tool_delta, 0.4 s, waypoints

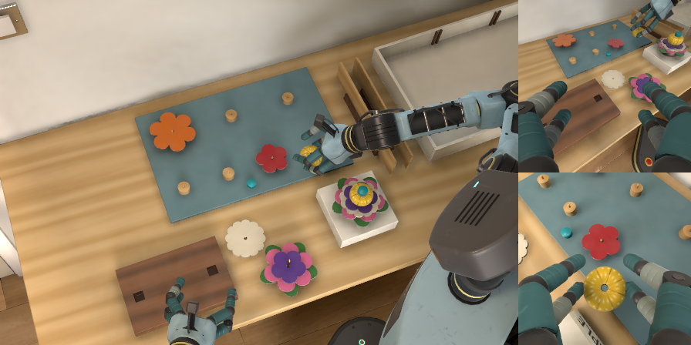R 146 1377 769, -61 77 21, 34 1 94, 40, tips 19 -28 131, 19 28 131, -19 30 131, -19 -31 131. L -69 1266 393, 18 50 85, 98 0 -21, 81, tips 19 49 131, 19 -49 131, -19 -49 131, -19 49 131. Base. Camera 1476, 2 89 46, 100 -3 0

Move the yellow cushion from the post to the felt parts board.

R466525544493500508501t500500500i500500500m500481496r500520496 L500500500500500500501t500500500i500500500m500500501r500499500 B500500500
